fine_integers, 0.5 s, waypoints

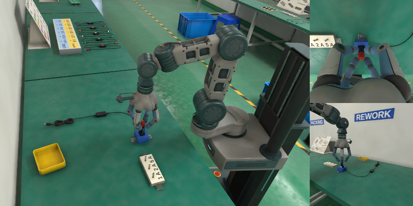R 475 56 890, 0 1 -100, -49 -87 0, 30, tips 0 -25 157, 24 0 157, 0 25 158, -24 0 157. Base. Camera 565 812 1543, -14 -80 -58, -99 11 9
47546,5559,88961,-30338,7974,26,3008,0,-2457,15730,2431,0,15717,0,2451,15785,-2442,0,15704,0,0,0

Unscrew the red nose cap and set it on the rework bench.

47481,5546,88943,-25779,17921,6,1211,0,-1489,15735,1692,0,15718,0,1587,15725,-1700,0,15707,12,0,2
